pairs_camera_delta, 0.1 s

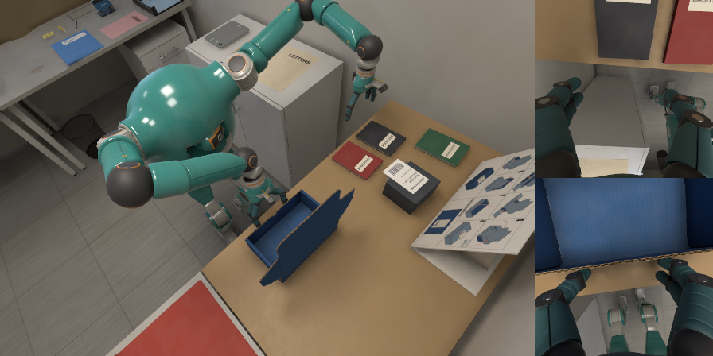R 15 116 923, 33 71 62, -79 57 -22, 92, tips 0 -56 145, 12 54 147, -12 54 147. L 339 -263 1044, 14 54 83, -71 64 -30, 117, tips 0 68 146, 12 -66 147, -12 -66 147. Base. Camera 1678, -14 -54 -83

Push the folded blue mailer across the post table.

R: grip=+1 thumb thumb_x=+0 thumb_y=+1 thumb_z=+0 index index_x=+0 index_y=+0 index_z=+0 middle middle_x=+0 middle_y=+0 middle_z=+0 | L: position x=+0 y=+0 z=+0 grip=+1 thumb thumb_x=+0 thumb_y=+0 thumb_z=+0 index index_x=+0 index_y=+0 index_z=+0 middle middle_x=+0 middle_y=+1 middle_z=+0 | base forward=+9 left=+0 turn_left=+0.0
